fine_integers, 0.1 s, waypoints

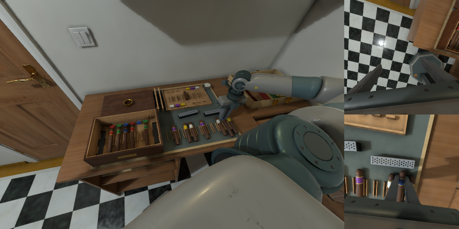R 296 -553 858, 0 0 -100, -42 -91 0, 19. L 483 374 1103, 0 0 -100, 0 -100 0, 128. Base. Head -37 50. Camera 114 -47 1435, 51 -38 -77, -60 -80 0
29594,-55275,85792,30661,-6725,-39,1858,48289,37441,110253,-31413,-18,18,12800,0,0,0,-6410,8803

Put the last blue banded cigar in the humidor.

29770,-54895,88617,30694,-6688,6,1610,48286,37485,110241,-31419,-17,2,12800,-33,-10,1,-6390,8795
